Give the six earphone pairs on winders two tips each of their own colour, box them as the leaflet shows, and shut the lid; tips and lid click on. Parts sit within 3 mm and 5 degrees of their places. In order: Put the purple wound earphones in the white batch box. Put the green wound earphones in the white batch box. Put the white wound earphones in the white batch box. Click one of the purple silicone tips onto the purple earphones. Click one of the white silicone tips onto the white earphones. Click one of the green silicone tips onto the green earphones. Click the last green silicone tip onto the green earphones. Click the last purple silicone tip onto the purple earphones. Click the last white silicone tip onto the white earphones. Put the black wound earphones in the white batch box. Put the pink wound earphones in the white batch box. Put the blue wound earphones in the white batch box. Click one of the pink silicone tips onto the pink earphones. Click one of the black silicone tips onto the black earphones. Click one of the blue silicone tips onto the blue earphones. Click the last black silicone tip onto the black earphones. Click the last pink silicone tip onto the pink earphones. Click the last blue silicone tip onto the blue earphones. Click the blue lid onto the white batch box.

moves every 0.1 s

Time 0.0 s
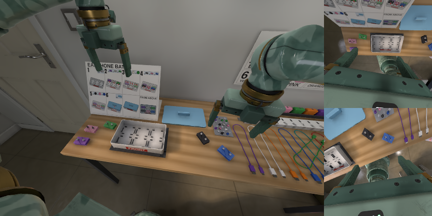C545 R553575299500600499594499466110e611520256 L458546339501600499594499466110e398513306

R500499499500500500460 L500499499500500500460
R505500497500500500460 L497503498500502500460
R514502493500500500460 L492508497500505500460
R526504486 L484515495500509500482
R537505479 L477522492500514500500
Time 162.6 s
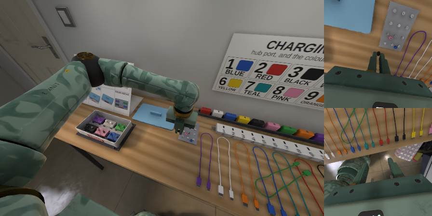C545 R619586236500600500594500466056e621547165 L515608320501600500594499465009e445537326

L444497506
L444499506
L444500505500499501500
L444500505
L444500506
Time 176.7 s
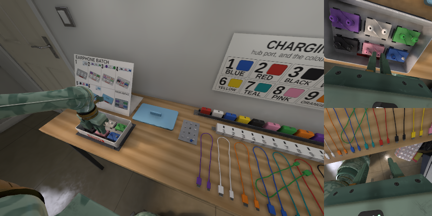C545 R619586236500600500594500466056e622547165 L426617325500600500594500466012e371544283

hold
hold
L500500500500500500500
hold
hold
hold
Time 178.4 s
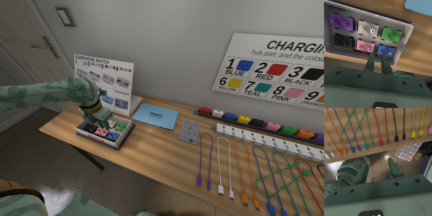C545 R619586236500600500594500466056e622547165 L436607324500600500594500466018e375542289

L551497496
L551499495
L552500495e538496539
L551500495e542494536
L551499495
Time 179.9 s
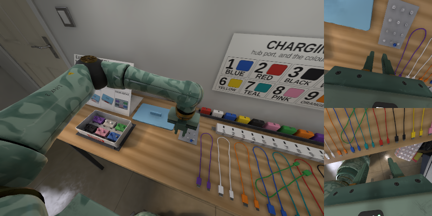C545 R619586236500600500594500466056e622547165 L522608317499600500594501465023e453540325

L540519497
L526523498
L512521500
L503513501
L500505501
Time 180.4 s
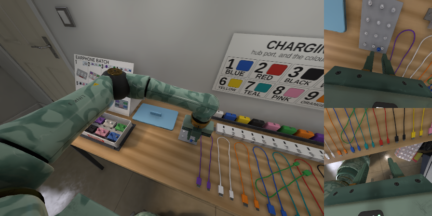C545 R619586236500600500594500466056e622547165 L535617316499600500594501465023e465547322

L500501500500500499500
hold
L499500500500500500496
L500504500
L500509500
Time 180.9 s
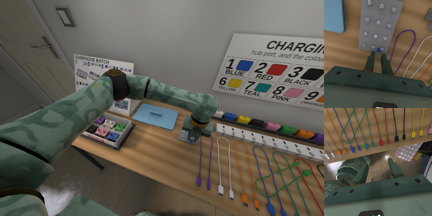C545 R619586236500600500594500466056e622547165 L535619316500600500594500466019e465548322

L500511500
L500511500
L500508500
L500505499
hold
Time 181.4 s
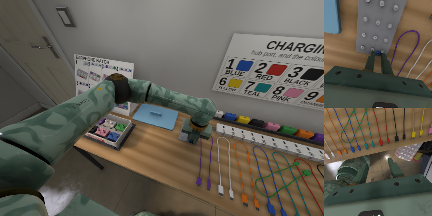C545 R619586236500600500594500466056e622547165 L535623316500600500594500465018e466551322

hold
L499498500
L499492500
L500486499
L500485499
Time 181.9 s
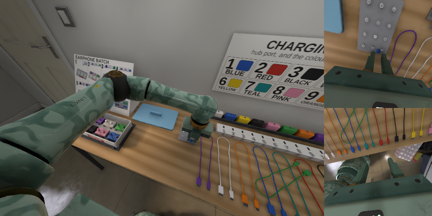C545 R619586236500600500594500466056e622547165 L535619316500600500594500466019e465549322

L499491500
hold
hold
hold
L501500502500498500500
L502501505500496500500
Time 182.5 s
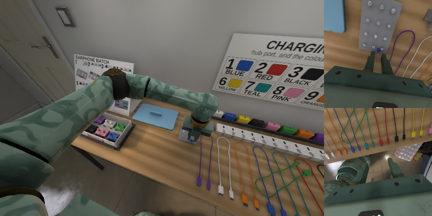C545 R619586236500600500594500466056e622547165 L535618317500600500594500467019e465547322

L502501504500491500500
L501500501500488499504
L500499500500489499500
L499499499500492500500
L500499499500496500500
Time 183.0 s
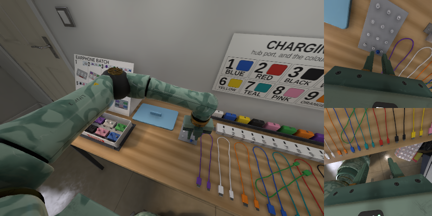C545 R619586236500600500594500466056e622547165 L535618318500600500599500484023e465546322

L500500499
hold
hold
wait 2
L506500509500497500493
L511502516500494500500
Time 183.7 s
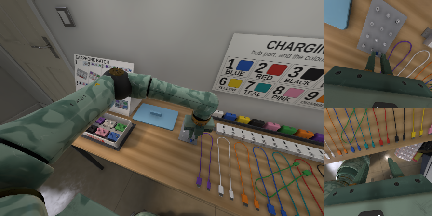C545 R619586236500600500594500466056e622547165 L537618320500600500599500488016e467547322

L508506511
L503510504501498500500
L500510501
L500509500
L500506500
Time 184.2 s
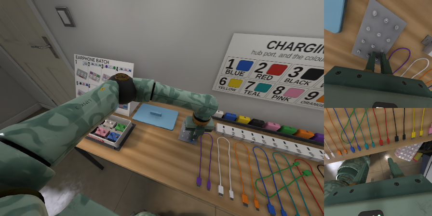C545 R619586236500600500594500466056e622547165 L539623322500600500600500491016e469550320

L500503500
L499501498
L499500497
L500500497
L500499496
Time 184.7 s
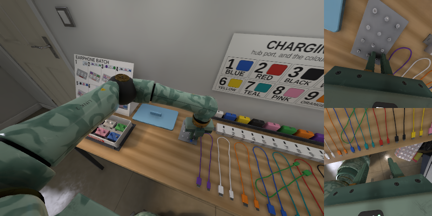C545 R619586236500600500594500466056e622547165 L539624321500600500600500491016e469550320

L499499496
L499499497
hold
hold
L500496500
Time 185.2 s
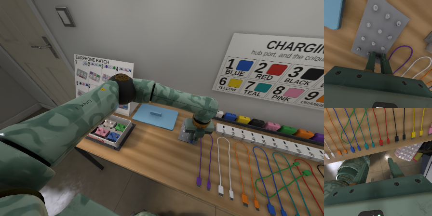C545 R619586236500600500594500466056e622547165 L539624320500600500600500491016e469550320

L500492501
L500487501
L499486499500500500507
L493490492
L488495486
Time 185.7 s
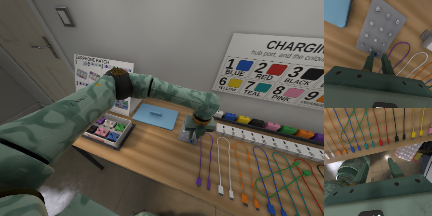C545 R619586236500600500594500466056e621547165 L537618318500600500600500491023e467546321

L490498489
hold
hold
hold
hold
hold
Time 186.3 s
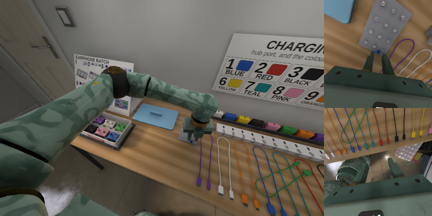C545 R619586236500600500594500466056e622547165 L535618317500600500600500491023e466545322

L500503499500506500496
L499505498500512500500
L499506497500514500500
L499507498500512500500
L499508498500507500500
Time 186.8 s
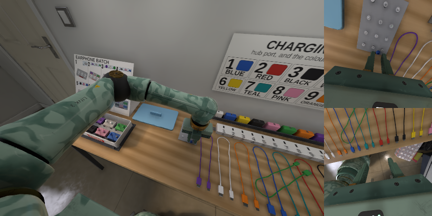C545 R619586236500600500594500466056e622547165 L535621316500600500596500471019e465549322

L499509499500503500500
L500507500
L500504500
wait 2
L500500500
hold
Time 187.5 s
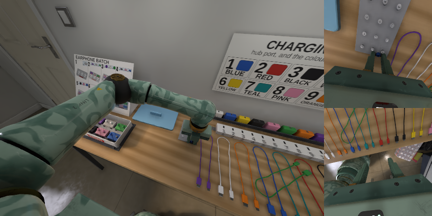C545 R619586236500600500594500466056e622547165 L535624316500600500595500470019e466551321

L500500499500500500489
hold
hold
hold
L499499500500500500496
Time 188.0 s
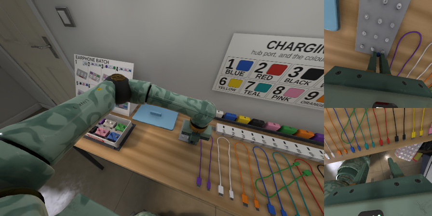C545 R619586236500600500594500466056e622547165 L535624315500600500595500470009e466551321

hold
L500498500
L500490500
L498480500
L490469500
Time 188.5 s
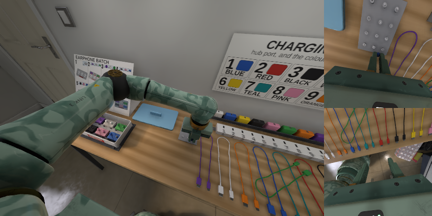C545 R619586236500600500594500466056e621547165 L534618316500600500595500470009e465548322

L480463500e479478507
L466470501
L454483502
L448492502
L447498502
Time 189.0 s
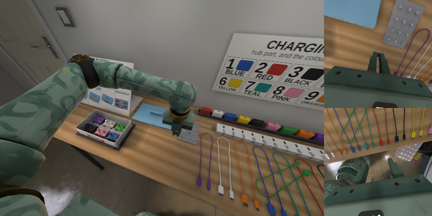C545 R619586236500600500594500466056e622547165 L512607316501600500595499470009e444539326

L447500502500499501500
L446500502
L446500502
L445500502
L445500502
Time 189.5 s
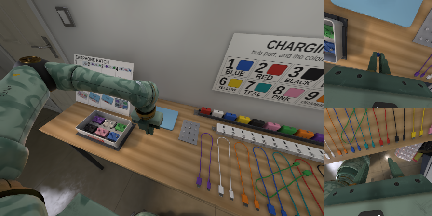C545 R619586236500600500594500466056e622547165 L483607317501600501596499470009e415538321

L446500502
L447500501
L446501501
L447501502
L450501502
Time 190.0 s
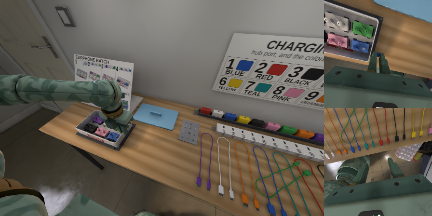C545 R619586236500600500594500466056e622547165 L454607319501600500596499470009e387541303

L461502501
L474502500
L487501500
L495501500500499501500
L499500500
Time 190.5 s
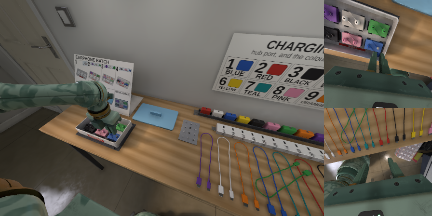C545 R619586236500600500594500466056e622547165 L445608319500600500596500471009e378542293

hold
L500501500
L500509500
L499516500
L499516500
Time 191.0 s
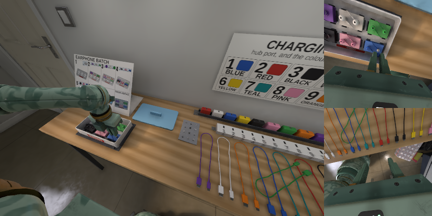C545 R619586236500600500594500466056e622547165 L444612319500600500596500471009e378543294

L500512499
L500508499
L499505500
L500504501
L500503501
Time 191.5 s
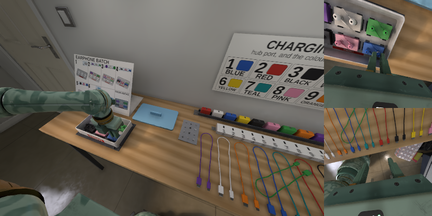C545 R619586236500600500594500466056e622547165 L444616319500600500596500471011e379544295

L500503500
L500505500
L500505500
L500505500
hold
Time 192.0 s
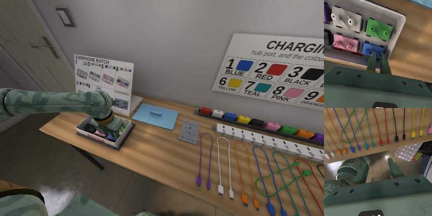C545 R619586236500600500594500466056e622547165 L444617319500600501596500471012e379545295

hold
hold
L500500500
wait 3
L500500500500500500510
L500500500500500500506
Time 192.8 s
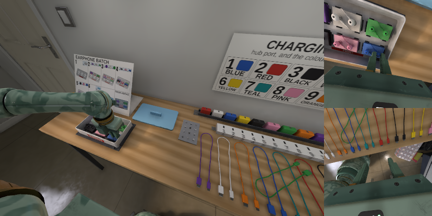C545 R619586236500600500594500466056e622547165 L444617319500600500596500471013e379544295

hold
hold
hold
L500494499
L500486499
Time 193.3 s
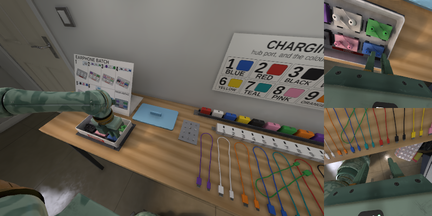C545 R619586236500600500594500466056e622547165 L445615319500600500596500471018e379544295

L502480502500505500500
L505479507499511500500
L509485512499515500500
L513491516500518500516
L515495517500519501500
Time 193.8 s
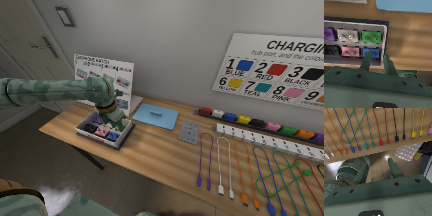C545 R619586236500600500594500466056e622547165 L449607325500600500585500448034e382542298

L516497517500519500500
L515498517500518500500
L515499518501518500500
L515499518501518500500
L515499518500518500500
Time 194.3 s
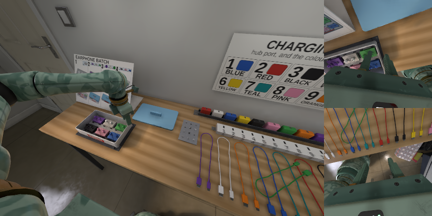C545 R619586236500600500594500466056e622547165 L458607335500600500562500421034e391542307

L515499518500519500500
L515500517501519500500
L515500517501518500500
L515500518500518500500
L515500517500518500500
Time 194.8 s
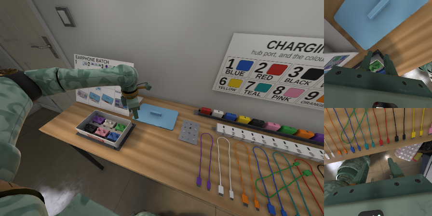C545 R619586236500600500594500466056e622547165 L466607345499600499530499404034e401544315

L515499517501518499500e518500510
L515499518501518499500
L515500518501518500500
L515501517500518500500
L515500517500518500500
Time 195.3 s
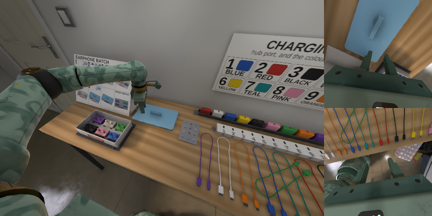C545 R619586236500600500594500466056e622547165 L475607355500600499494499400034e412545320

L515500517501518500500
L514502516501518500500
L511503513501514500500
L508503509501510500500
L504502505500506499500
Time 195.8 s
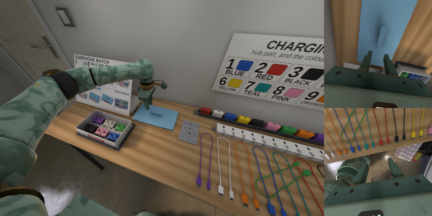C545 R619586236500600500594500466056e622547165 L481608362500600500468500405034e421548323

hold
hold
L506504497
L512509495
L513510495
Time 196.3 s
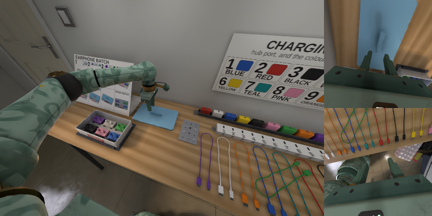C545 R619586236500600500594500466056e622547165 L485611361500600500467500406034e423550323

L513510495
L513510494
L512510494
L508510496
L502510499
